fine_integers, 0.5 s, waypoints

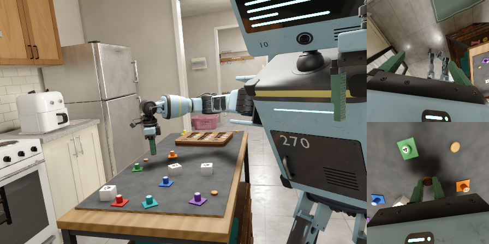R 245 -685 923, -1 -1 -100, -62 -78 1, 23. L 423 264 1187, 0 0 -100, 0 -100 0, 110. Base. Camera 876 385 1275, -60 -78 -18, -78 62 -10
24489,-68538,92288,29591,-10349,-63,2290,42259,26383,118727,31406,20,-22,11000,0,0,0

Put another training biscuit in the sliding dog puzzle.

24400,-68547,92304,29609,-10348,-26,2002,42127,26368,118790,31412,21,10,11000,-2898,-1765,-1616
